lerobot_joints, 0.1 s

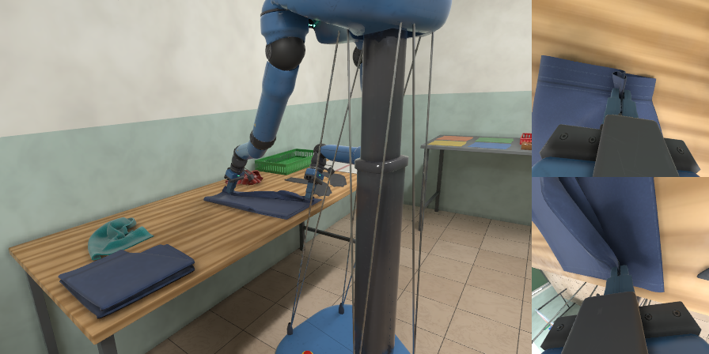R joints 3 -17 106 30 -96 -12, 308 -119 29, -8 50 -86, 15 -85 -50, 3. L joints -19 33 44 -17 -56 36, 676 69 29, 42 11 -90, 19 -98 -3, 7. Torso joints 757. Base. Camera -656 918 505, 75 -61 -26, -64 -76 -5
{"right_j1.pos": 3.5, "right_j2.pos": -17.0, "right_j3.pos": 106.2, "right_j4.pos": 29.6, "right_j5.pos": -95.6, "right_j6.pos": -12.0, "right_grip.pos": 3, "left_j1.pos": -18.8, "left_j2.pos": 33.4, "left_j3.pos": 43.7, "left_j4.pos": -16.5, "left_j5.pos": -56.4, "left_j6.pos": 35.8, "left_grip.pos": 7, "t1.pos": 756.7, "forward.pos": 0.0, "left.pos": 0.0, "turn_left.pos": 0.0}

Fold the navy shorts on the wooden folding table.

{"right_j1.pos": 1.3, "right_j2.pos": -17.0, "right_j3.pos": 107.2, "right_j4.pos": 26.9, "right_j5.pos": -95.6, "right_j6.pos": -10.0, "right_grip.pos": 18, "left_j1.pos": -18.5, "left_j2.pos": 32.7, "left_j3.pos": 44.5, "left_j4.pos": -16.0, "left_j5.pos": -55.3, "left_j6.pos": 35.2, "left_grip.pos": 19, "t1.pos": 756.7, "forward.pos": 0.0, "left.pos": 0.0, "turn_left.pos": 0.0}
